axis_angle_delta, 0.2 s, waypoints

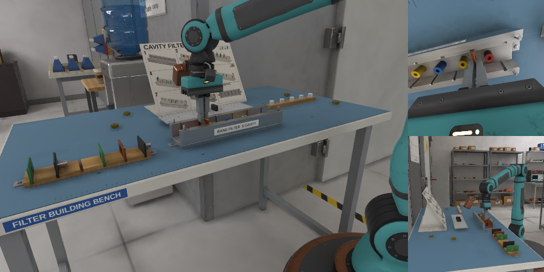R 337 452 65, -1 1 -100, -34 94 1, 4. Camera -412 554 295, 93 -13 -36, -15 -99 -4

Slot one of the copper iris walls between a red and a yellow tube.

position: 0.0 0.0 -0.6; gripper: 0.0
